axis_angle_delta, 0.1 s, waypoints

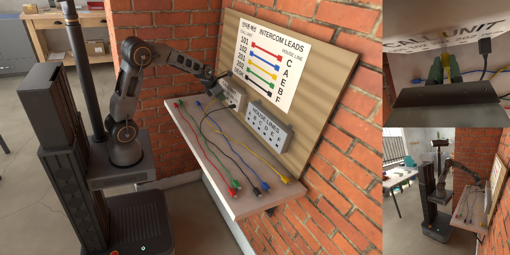R 559 149 116, 59 7 -80, 12 -99 0, 17. Base. Camera 116 -806 679, 24 77 -59, 96 -26 5

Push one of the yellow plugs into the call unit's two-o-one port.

position: 1.1 0.1 0.0; gripper: 0.0
base: 0.0 0.0 0.0
